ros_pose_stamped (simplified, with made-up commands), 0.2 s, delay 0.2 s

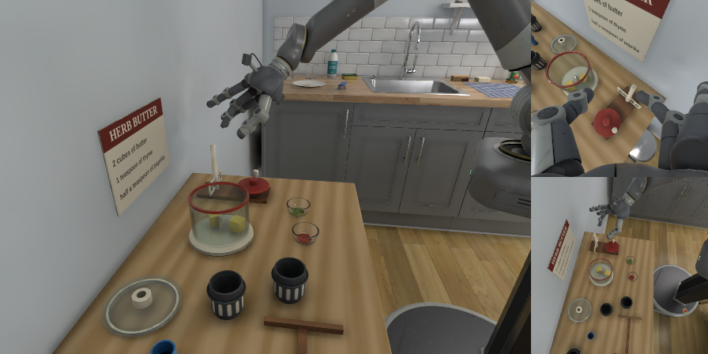R 714 281 207, 33 66 -68, 89 -45 -1, 73, tips 0 -57 176, 30 124 157, 0 40 178, -30 124 157. Base. Camera 203 935 468, 48 -76 -45, -84 -54 0
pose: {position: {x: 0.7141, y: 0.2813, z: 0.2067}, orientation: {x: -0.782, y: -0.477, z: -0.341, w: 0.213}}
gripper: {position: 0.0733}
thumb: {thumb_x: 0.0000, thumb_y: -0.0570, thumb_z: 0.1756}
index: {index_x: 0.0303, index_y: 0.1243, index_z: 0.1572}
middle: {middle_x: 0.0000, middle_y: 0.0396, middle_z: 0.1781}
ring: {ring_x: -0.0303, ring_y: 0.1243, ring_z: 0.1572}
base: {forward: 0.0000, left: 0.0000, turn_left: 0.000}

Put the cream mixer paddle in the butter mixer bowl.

pose: {position: {x: 0.7562, y: 0.2963, z: 0.1915}, orientation: {x: -0.815, y: -0.453, z: -0.328, w: 0.153}}
gripper: {position: 0.0475}
thumb: {thumb_x: 0.0000, thumb_y: -0.0392, thumb_z: 0.1758}
index: {index_x: 0.0303, index_y: 0.1245, index_z: 0.1571}
middle: {middle_x: 0.0000, middle_y: 0.0303, middle_z: 0.1781}
ring: {ring_x: -0.0303, ring_y: 0.1245, ring_z: 0.1571}
